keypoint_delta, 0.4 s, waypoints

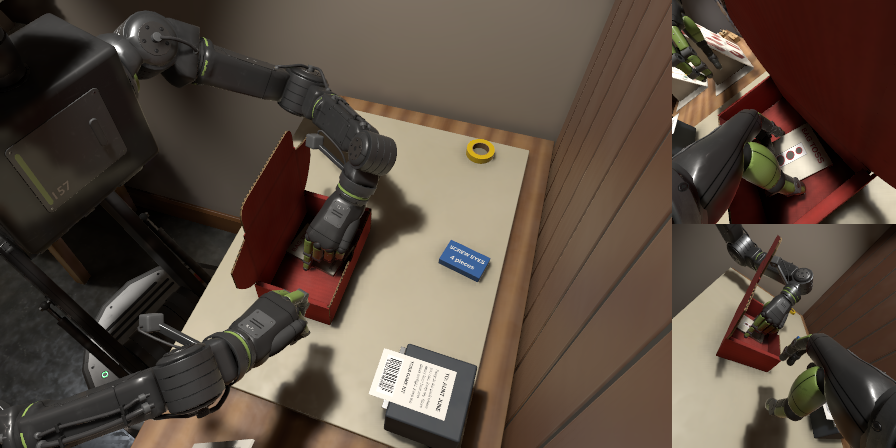R -109 765 351, 15 97 21, 57 -26 78, 60, tips 15 9 124, 23 85 126, 6 84 125, -10 40 66, -22 39 59. L -60 866 563, -15 98 9, 53 0 85, 52, tips 16 0 126, 16 -90 128, 6 -44 71, -10 -40 64, -21 -39 58. Base. Camera 895, -3 81 58, 100 3 0

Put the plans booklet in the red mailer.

R500500500503499503498502496i500500500r500500500l500500500 L500469500491501485511501518t500490500i501508499m500500496r500500496l501499497 B500500500
